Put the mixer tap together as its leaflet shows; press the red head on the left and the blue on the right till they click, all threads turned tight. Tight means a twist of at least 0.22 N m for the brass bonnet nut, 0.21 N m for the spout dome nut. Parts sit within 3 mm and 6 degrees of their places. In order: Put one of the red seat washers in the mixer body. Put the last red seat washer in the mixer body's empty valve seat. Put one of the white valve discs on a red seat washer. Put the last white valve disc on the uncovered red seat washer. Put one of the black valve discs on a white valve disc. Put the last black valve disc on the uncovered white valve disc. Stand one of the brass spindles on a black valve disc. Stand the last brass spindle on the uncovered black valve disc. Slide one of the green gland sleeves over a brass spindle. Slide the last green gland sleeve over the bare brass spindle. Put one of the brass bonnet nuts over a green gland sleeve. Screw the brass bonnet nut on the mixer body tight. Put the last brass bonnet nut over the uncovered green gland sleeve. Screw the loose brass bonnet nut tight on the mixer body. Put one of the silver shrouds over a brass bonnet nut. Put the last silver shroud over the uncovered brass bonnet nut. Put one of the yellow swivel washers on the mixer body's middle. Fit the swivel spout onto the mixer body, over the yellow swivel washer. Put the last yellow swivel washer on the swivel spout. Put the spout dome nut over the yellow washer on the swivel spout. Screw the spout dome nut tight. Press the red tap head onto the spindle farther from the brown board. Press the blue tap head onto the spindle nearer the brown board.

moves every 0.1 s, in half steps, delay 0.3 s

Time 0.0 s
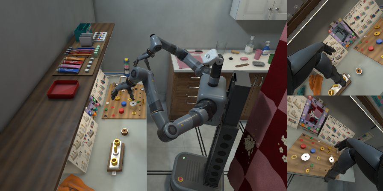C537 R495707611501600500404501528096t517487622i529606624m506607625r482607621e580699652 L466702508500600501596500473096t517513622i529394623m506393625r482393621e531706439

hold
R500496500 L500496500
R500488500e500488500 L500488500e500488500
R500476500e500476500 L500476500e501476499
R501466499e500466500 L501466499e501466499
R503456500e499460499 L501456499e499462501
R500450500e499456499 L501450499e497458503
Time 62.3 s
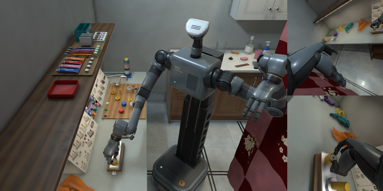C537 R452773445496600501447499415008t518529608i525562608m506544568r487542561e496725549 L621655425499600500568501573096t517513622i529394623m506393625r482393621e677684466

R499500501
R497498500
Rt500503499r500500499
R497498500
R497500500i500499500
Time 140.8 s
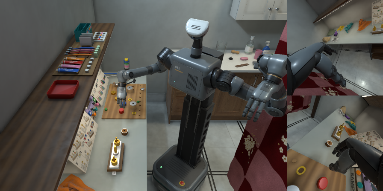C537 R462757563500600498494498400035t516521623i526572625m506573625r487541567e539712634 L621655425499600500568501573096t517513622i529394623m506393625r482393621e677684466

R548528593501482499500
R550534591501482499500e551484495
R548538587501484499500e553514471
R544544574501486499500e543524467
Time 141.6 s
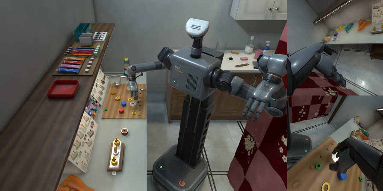C537 R483770602500600499519499402035t516521623i526572625m506573625r487541567e561707632 L621655425499600500568501573096t517513622i529394623m506393625r482393621e677684466

R500506500
R499500499501498501500
hold
hold
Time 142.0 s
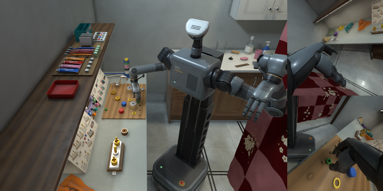C537 R485776605500600499521499402035t516521623i526572625m506573625r487541567e561708632 L621655426499600500568501573096t517513622i529394623m506393625r482393621e677684466

R500500500
hold
hold
R503504500
R503508500
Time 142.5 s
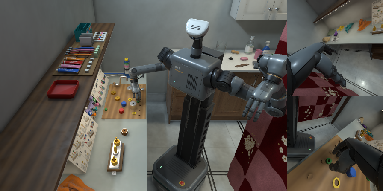C537 R485776605500600500521500402035t516521623i526572625m506573625r487541567e561708632 L621655425499600500568501573096t517513622i529394623m506393625r482393621e677684466

R503514500
R503518500
R503518500
R500518500
R500514500
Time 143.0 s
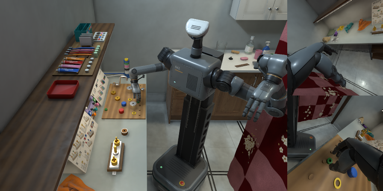C537 R485779605500600500522500402035t516521623i526572625m506573625r487541567e561708631 L621655425499600500568501573096t517513622i529394623m506393625r482393621e677684466

R500508500
R500504500
hold
hold
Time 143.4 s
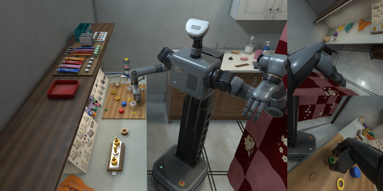C537 R485782605500600500521500402035t516521623i526572625m506573625r487541567e561709631 L621655425499600500568501573096t517513622i529394623m506393625r482393621e677684466

hold
R500506500
R500514500
R500514500
R500510500
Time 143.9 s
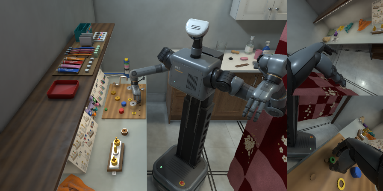C537 R485783605500600500521500402035t516521623i526572625m506573625r487541567e560709631 L621655425499600500568501573096t517513622i529394623m506393625r482393621e677684466

R500506500
hold
hold
hold
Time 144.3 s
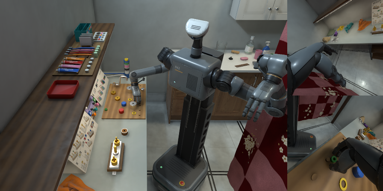C537 R486785605500600500521500402035t516521623i526572625m506573625r487541567e560710630 L621655425499600500568501573096t517513622i529394623m506393625r482393621e677684466

Rt500506500i499494500m500494500
R499500501
Ri499494500m500494500
R500500500t500504500i499493499m500494499
Rt500504500i499494500m500494500
R500500500i499494500m500495500
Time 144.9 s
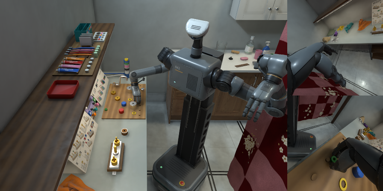C537 R485785605500600500521500402025t516526623i525567625m506567625r487541567e560710630 L621655425499600500568501573096t517513622i529394623m506393625r482393621e677684466

Rt500499500i500500499m500495500
Rt501504499i500497499m500499499
Rt501510497i500496498m500498498r500500498
Rt501514497i500494499m500497498r500500497
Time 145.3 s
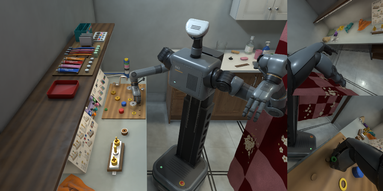C537 R486785605500600500521500402019t516527624i525562625m506561625r487541567e560710630 L621655425499600500568501573096t517513622i529394623m506393625r482393621e677684466

Rt501510498i500495499
Rr500500497
Ri500494498r500500497
hold
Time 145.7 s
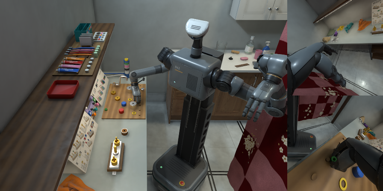C537 R485785605500600500521500402017t517529623i525563625m506562624r487541564e560710630 L621655425499600500568501573096t517513622i529394623m506393625r482393621e677684466

Rr500500497
Rt501510497
Rm500496498r500500497
R499498499r500501497
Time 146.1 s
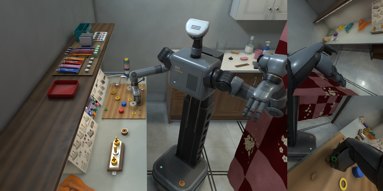C537 R485785605500600500521500402017t517529623i525562625m506562624r487541561e560710630 L621655425499600500568501573096t517513622i529394623m506393625r482393621e677684466

R499496499m500495498
R499490499t501511497i500494498
R499480499r500501499
R494462494
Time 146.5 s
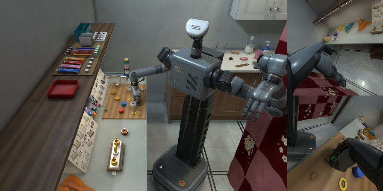C537 R485784605500600500521500402016t517529623i525562625m506561624r487541557e560710630 L621655425499600500568501573096t517513622i529394623m506393625r482393621e677684466

R490448487500502500500i499493498
R481436471t501512497r500501500
R470430454499504499500
R463434436499506499500
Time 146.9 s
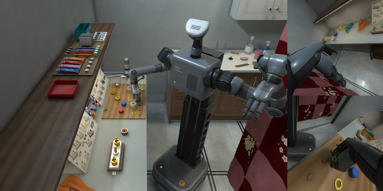C537 R484777604500600500521500402016t517529623i525562624m506561624r486542556e560708632 L621655425499600500568501573096t517513622i529394623m506393625r482393621e677684466

R459440426500508500500
R457448416500508500500
R459454412500508500500e448528489
R462460409500510500500
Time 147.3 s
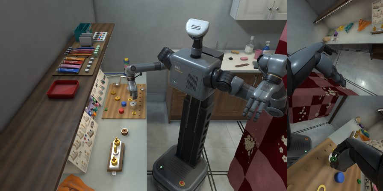C537 R477763591500600500517500401016t517529623i525562624m506561624r486543556e555709633 L621655425499600500568501573096t517513622i529394623m506393625r482393621e677684466

R463466405500512500500
R466472402499512501500
R469476399499512501500
R473478398497514500500
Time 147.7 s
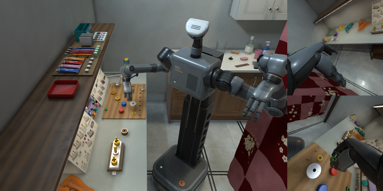C537 R468754571500600501510501400016t517529623i525562624m506561624r486543556e542715630 L621655425499600500568501573096t517513622i529394623m506393625r482393621e677684466

R475480396499514501500
R479486395500514500500
R482490395500514500500e440530450
R484492395499516501500e447530443
